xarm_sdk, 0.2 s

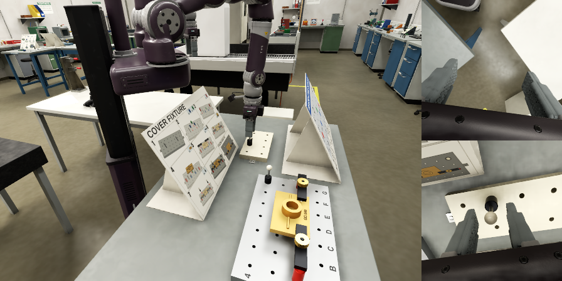R 366 -165 84, -2 0 -100, 64 77 -1, 42. L 277 332 334, -1 0 -100, -1 100 0, 94. Base. Camera -58 -899 521, 28 82 -49, 94 -34 -4
right.set_servo_cartesian([365.7, -164.8, 83.9, -179.2, -0.8, 140.1])
right.set_gripper_position(378)
left.set_servo_cartesian([277.1, 332.2, 333.8, -179.9, -0.6, -179.6])
left.set_gripper_position(850)
base.move(0.0, 0.0, 0.0)

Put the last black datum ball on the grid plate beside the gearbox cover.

right.set_servo_cartesian([364.4, -164.9, 46.1, -179.6, -0.5, 140.1])
left.set_servo_cartesian([277.2, 332.1, 333.7, -179.9, -0.7, -179.6])
